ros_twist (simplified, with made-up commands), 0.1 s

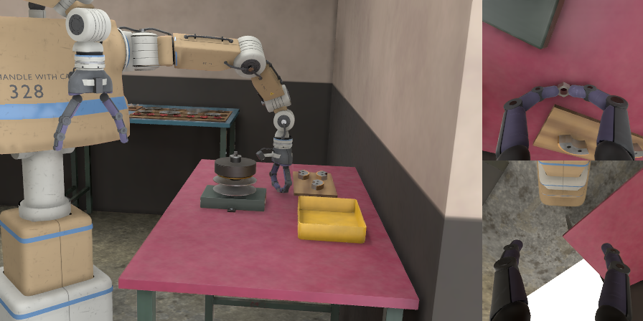R 284 7 280, 0 0 -100, 0 100 0, 126, tips 0 -74 146, 0 74 147. L 151 709 12, 0 -1 -100, -95 30 0, 13, tips 0 17 129, 0 -13 131. Base. Camera 1329 -482 513, -73 64 -23, 65 76 3

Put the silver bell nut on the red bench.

right_twist: {linear: {x: 0.000, y: 0.000, z: 0.000}, angular: {x: 0.00, y: 0.00, z: 0.00}}
right_gripper: {position: 0.126}
right_thumb: {thumb_x: 0.000, thumb_y: 0.000, thumb_z: 0.000}
right_index: {index_x: 0.000, index_y: 0.000, index_z: 0.000}
left_twist: {linear: {x: 0.001, y: 0.001, z: -0.015}, angular: {x: 0.00, y: 0.00, z: 0.00}}
left_gripper: {position: 0.000}
left_thumb: {thumb_x: 0.000, thumb_y: 0.000, thumb_z: 0.000}
left_index: {index_x: 0.000, index_y: 0.000, index_z: 0.000}
cmd_vel: {linear: {x: 0.000, y: 0.000}, angular: {z: 0.00}}
